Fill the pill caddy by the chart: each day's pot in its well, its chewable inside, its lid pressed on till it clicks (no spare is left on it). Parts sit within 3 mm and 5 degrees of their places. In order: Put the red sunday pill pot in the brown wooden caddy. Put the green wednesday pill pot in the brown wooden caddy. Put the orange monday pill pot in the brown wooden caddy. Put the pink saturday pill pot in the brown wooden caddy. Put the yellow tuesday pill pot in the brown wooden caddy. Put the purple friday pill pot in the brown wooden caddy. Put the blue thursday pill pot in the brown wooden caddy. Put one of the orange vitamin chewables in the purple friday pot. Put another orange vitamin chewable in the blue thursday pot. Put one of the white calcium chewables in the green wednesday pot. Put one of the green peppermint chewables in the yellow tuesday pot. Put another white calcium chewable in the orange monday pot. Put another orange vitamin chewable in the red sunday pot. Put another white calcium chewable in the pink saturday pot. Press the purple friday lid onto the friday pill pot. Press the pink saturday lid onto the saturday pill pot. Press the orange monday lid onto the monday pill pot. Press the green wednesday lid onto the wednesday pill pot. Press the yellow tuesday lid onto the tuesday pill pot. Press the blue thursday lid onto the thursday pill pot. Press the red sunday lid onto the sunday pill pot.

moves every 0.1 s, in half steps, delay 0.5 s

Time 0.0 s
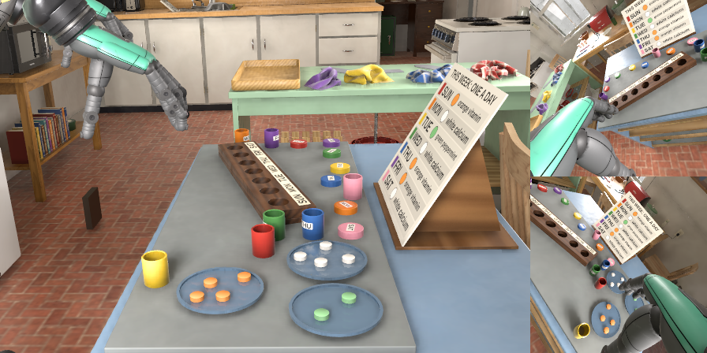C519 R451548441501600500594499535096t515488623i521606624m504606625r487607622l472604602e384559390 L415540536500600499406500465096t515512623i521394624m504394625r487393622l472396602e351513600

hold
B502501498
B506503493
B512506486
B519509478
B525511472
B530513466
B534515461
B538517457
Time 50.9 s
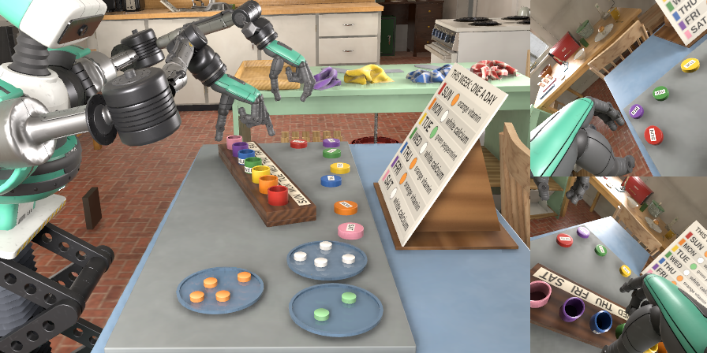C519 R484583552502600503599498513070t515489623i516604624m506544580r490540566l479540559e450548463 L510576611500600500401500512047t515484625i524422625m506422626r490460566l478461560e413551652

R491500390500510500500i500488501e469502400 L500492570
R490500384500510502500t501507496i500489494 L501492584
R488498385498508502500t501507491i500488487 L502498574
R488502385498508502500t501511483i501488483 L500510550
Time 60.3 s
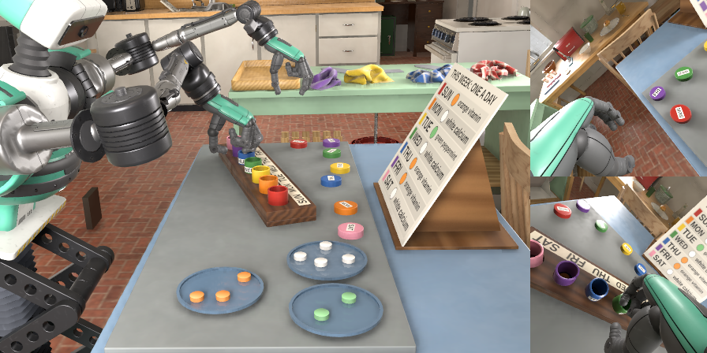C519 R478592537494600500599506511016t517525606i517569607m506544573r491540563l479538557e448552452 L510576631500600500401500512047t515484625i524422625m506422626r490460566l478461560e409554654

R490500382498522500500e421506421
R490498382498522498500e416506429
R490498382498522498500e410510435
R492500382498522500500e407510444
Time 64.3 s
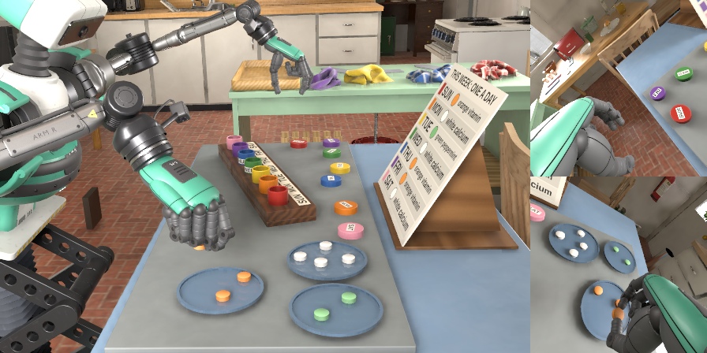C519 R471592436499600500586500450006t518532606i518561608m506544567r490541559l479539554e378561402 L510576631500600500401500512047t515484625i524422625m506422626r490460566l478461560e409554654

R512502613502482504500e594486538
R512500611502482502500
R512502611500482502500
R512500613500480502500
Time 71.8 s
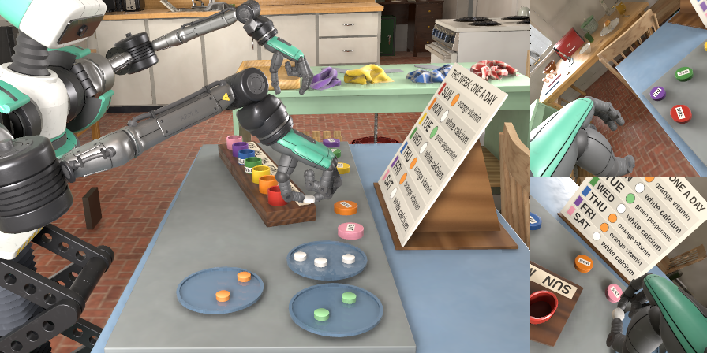C519 R510591474498600500599502512006t518532606i518561608m506544566r491541559l479540553e423560417 L510576631500600500401500512047t515484625i524422625m506422626r490460566l478461560e408553654

R459500610500498504500e548488566 L500500500
R459500610e546490572
R461500608500500504500e543488577
R462502600e537490577
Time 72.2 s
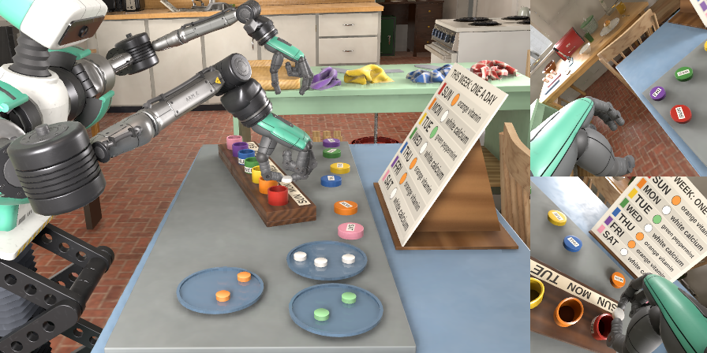C519 R502591497496600500599504512006t518532606i518561608m506545564r490541558l479541552e432557425 L510576631500600500401500512047t515484625i524422625m506422626r490460566l478461560e409554654

R471506577500500502500e525492560
R480512552
R492510525
hold
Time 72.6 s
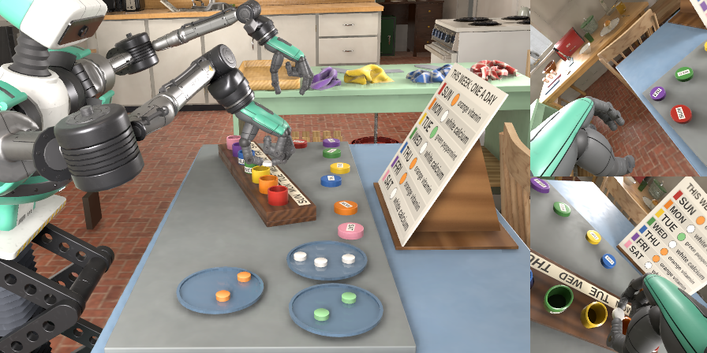C519 R494591520494600499599506513006t518532606i518561608m506545564r490541558l479541552e442555438 L510576631500600500401500512047t515484625i524422625m506422626r490460566l478461560e409553654

hold
R498498498
Rt500501499r500501499
R498500500i500499500r500501500
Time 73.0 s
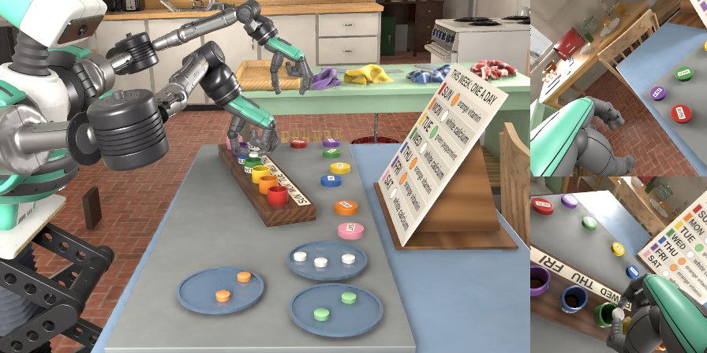C519 R488592536492600499599508512006t518532606i518561608m506545564r490541558l479541552e447553451 L510576631500600500401500512047t515484625i524422625m506422626r490460566l478461560e409553654

R498502500t500499500i500501500r500499500
Rt500498500i500501500r500499500
Rt500497500i500502499
Rt500497500i500502500
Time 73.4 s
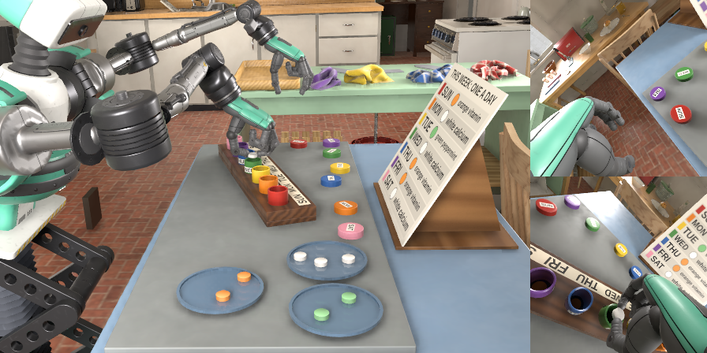C519 R488593537492600499599508513006t518532606i518561608m506545564r490541558l479541552e448554452 L510576631500600500401500512047t515484625i524422625m506422626r490460566l478461560e409553654

R502498496t499494501i499506500m500500502r500500501l500500501
R506494477t499496500i499505500m500499505r500500502
R512488455t500498500m500499507r500501504l501497503
R520488426500502500500m500499507r500500504l500498505
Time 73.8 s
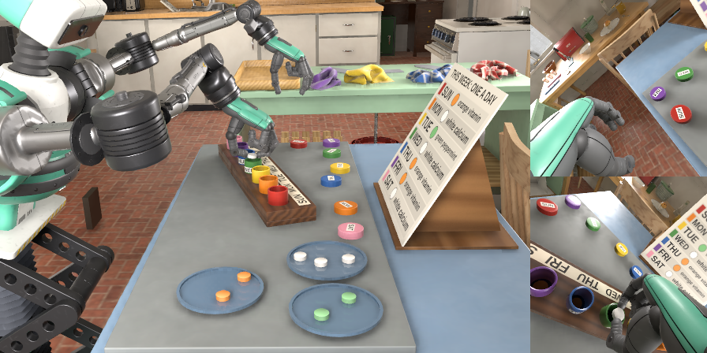C519 R487593537492600499599508513008t518531607i518563609m506545564r490541558l479541552e448554452 L510576631500600500401500512047t515484625i524422625m506422626r490460566l478461560e409553654

R526492403500502498500
R529498391500502498500m500500503r500500502e455508418
R529498389500502498500r500500502l501500502e451506424
R529498389500502498500r500500502e448510428
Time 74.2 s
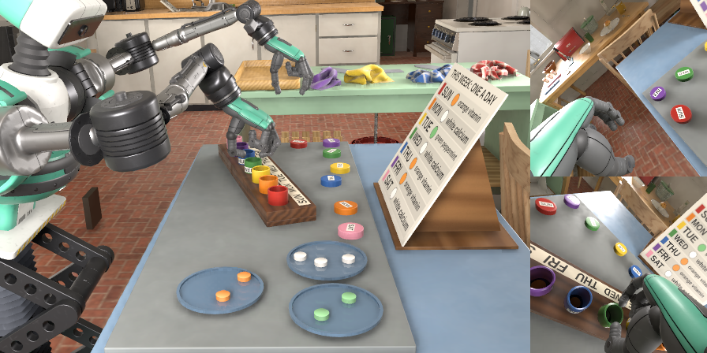C519 R488593536492600499599508513016t517525607i518567608m506544566r490541559l478541553e447554450 L510576631500600500401500512047t515484625i524422625m506422626r490460566l478461560e409553654

R529498391500502498500r500500502e446512434
R531500391500502498500e447512442
R531500391500502498500r500499501e450508452
R531500391500504498500r500499501e450508456
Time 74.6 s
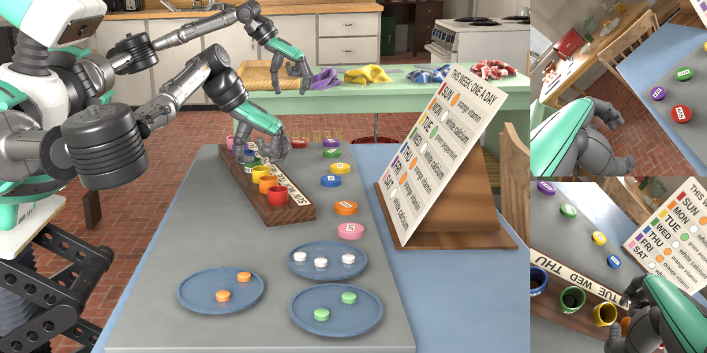C519 R493591517494600499599506511016t517525607i517569608m506543573r490541563l478539558e440555436 L510576631500600500401500512047t515484625i524422625m506422626r490460566l478461560e409553654

R529498389e453508462
R529500389500502498500e455508468
R531498391500502498500e460504473
R531498391500502496500
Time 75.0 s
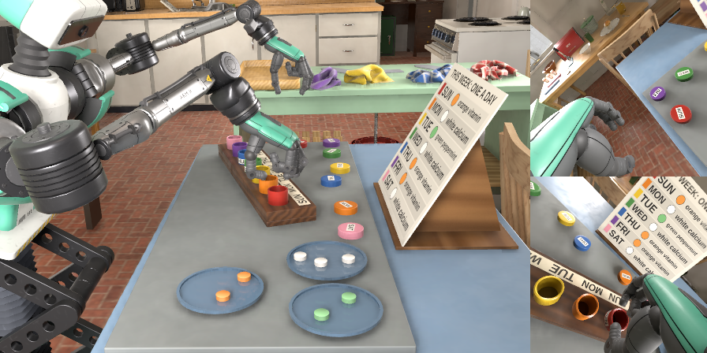C519 R499591495495600500599505510016t517525607i517569608m506543574r490541565l479539559e430558423 L510576631500600500401500512047t515484625i524422625m506422626r490460566l478461560e409553654

R529500391500502498500
R531500389500504498500
R531500389500504498500
R531500391500502496500
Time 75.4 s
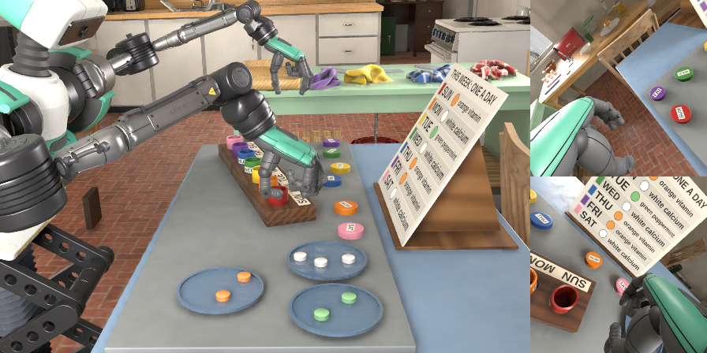C519 R505591471496600500600504508016t517525607i517569608m506543574r490540566l479539559e420559415 L510576631500600500401500512047t515484625i524422625m506422626r490460566l478461560e409554654

R529504391500502496500
R527518397e496500498
R524530410500502498500
R515540442500502496500
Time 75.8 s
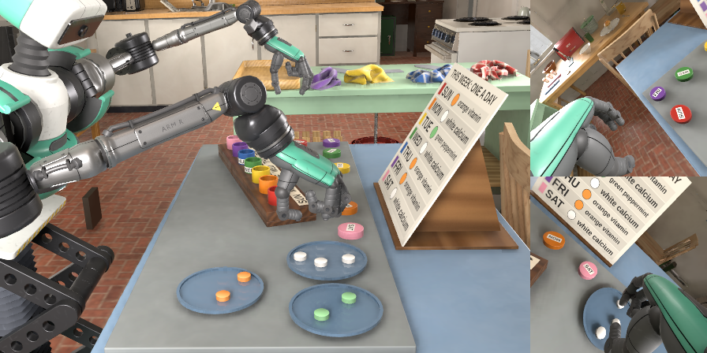C519 R511591449497600500600503507016t517525607i517569608m506543574r490540566l479539559e414560411 L510576631500600500401500512047t515484625i524422625m506422626r490460566l478461560e409553654

R504544478
R500530496
hold
hold
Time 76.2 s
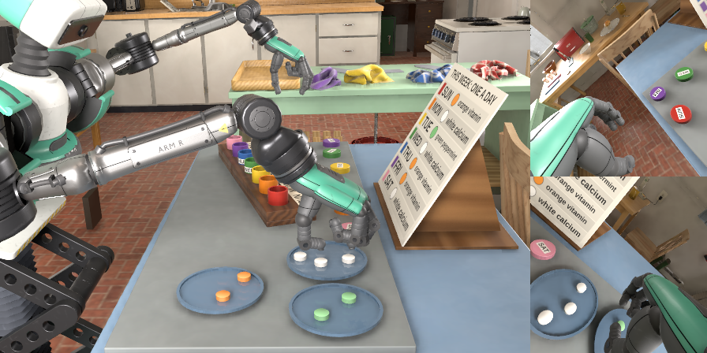C519 R517593426499600501600501505016t517525607i517569608m506543574r490540566l479539559e412561410 L510576631500600500401500512047t515484625i524422625m506422626r490460566l478461560e409553654

hold
hold
R498518500500502500500t500503500i500497500
R500536500t500505500i500495500
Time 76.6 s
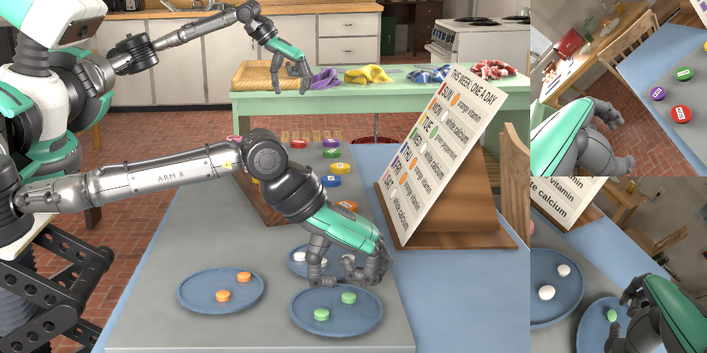C519 R519601418500600501600499505016t517525607i517569608m506543574r490540566l479539559e412563410 L510576631500600500401500512047t515484625i524422625m506422626r490460566l478461560e409554654

R500534500i500495500
R500518500t500503500i501495500
Ri501495500
Rt500502500i500495500
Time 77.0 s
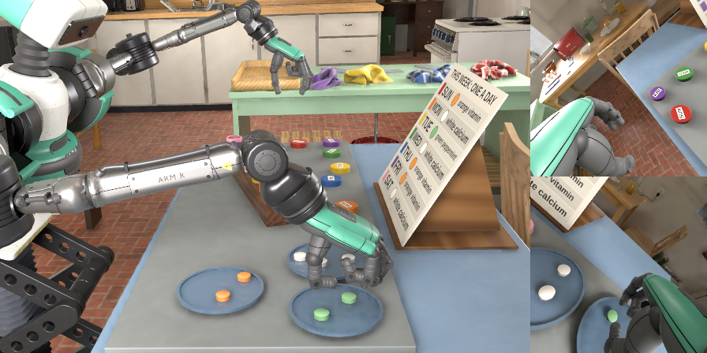C519 R519601419501600500600499505016t517525607i517569608m506543574r490540566l479539559e412563410 L510576631500600500401500512047t515484625i524422625m506422626r490460566l478461560e409554654

R500506500500500502500t500498499i500499499
Rt500501498i500498498m500500498r500500498l500501499
Rm500500497r500500497l500500497
R498500500t500504499i500498500m500500497
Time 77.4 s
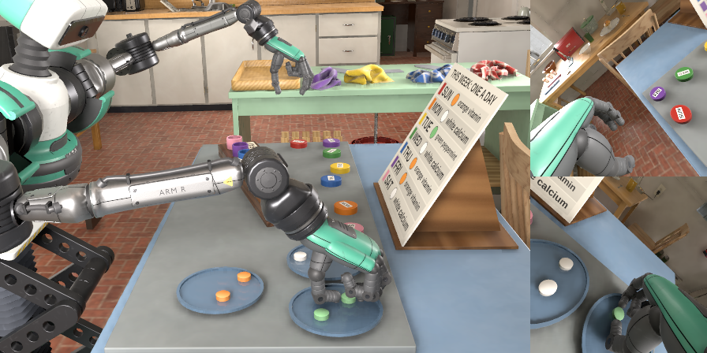C519 R520606418501600500600499504009t517530607i518563608m506543574r490540566l479539559e412565410 L510576631500600500401500512047t515484625i524422625m506422626r490460566l478461560e409554654

R498476500m500500497r500500497l501500497
R498450504i500497500m500500497r500500497
R493430531500500502500i501495499m500500497l501501498
R483428562t501502499m500500497r500500497l500501498
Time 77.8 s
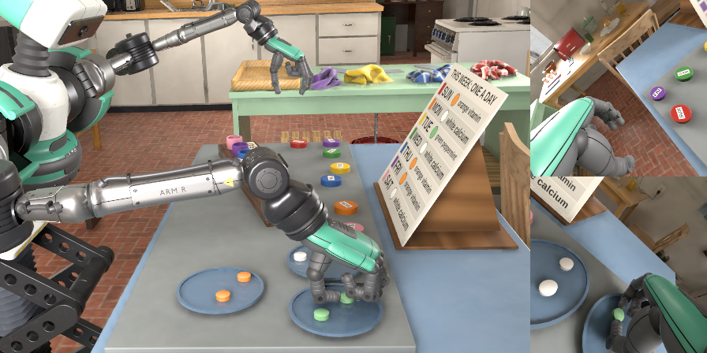C519 R520606419501600501600499504008t517529606i518561607m507543574r490540566l479539559e412565410 L510576631500600500401500512047t515484625i524422625m506422626r490460566l478461560e409554654

R476448588498500504500
R473472603m500500497r500501498l500501498e502484502
R471488611
R469496611500500504500
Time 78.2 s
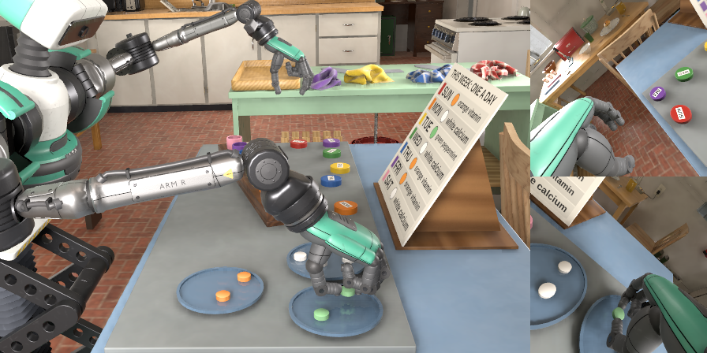C519 R519602419500600501600500504006t517532606i518561608m507543569r490540562l479539555e412564410 L510576631500600500401500512047t515484625i524422625m506422626r490460566l478461560e409554654

R467500611t499502499m500501499r499501499
R469500611
R469500611500498504500
R469500611e538492525
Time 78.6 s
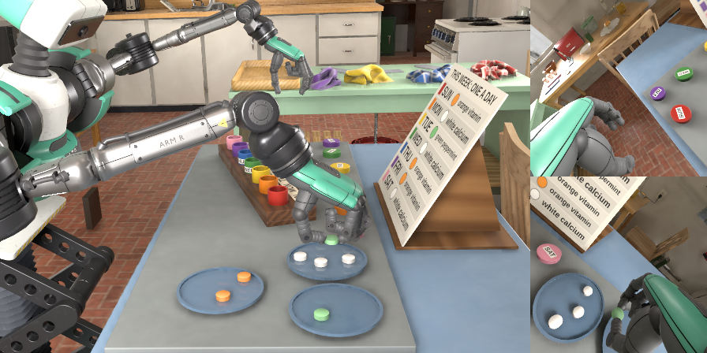C519 R515591435498600500600502503006t518532606i518561608m507543566r490540559l479540553e413561410 L510576631500600500401500512047t515484625i524422625m506422626r490460566l478461560e409554654

R469498611500500504500e541486529
R470498613e543488532
R470498613e548490540
R469500611500500504500e550490546
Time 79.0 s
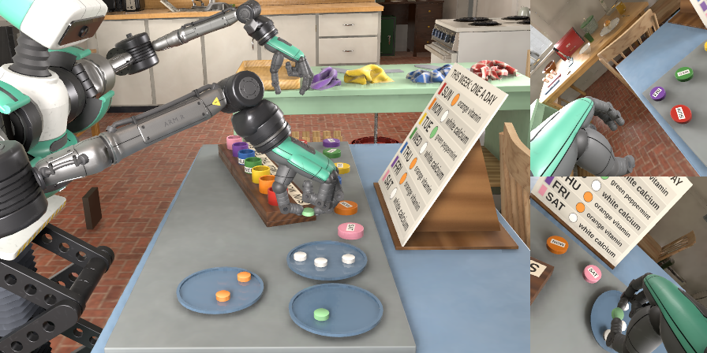C519 R509591458497600500600503503006t518532606i518561608m507544564r490541558l479541552e416560412 L510576631500600500401500512047t515484625i524422625m506422626r490460566l478461560e409554654

R469500611
R469500611
R469502609500498502500
R471502601e544488564
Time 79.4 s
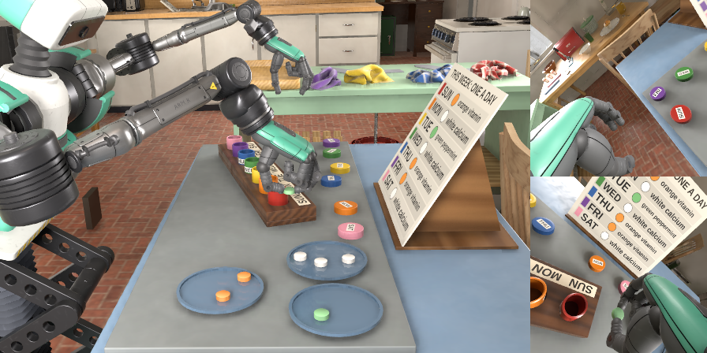C519 R503591482495600500600505503006t518532606i518561608m507544564r490542558l479541552e425558418 L510576631500600500401500512047t515484625i524422625m506422626r490460566l478461560e409554654

R477508578500500502500
R485510554
R492510525
hold
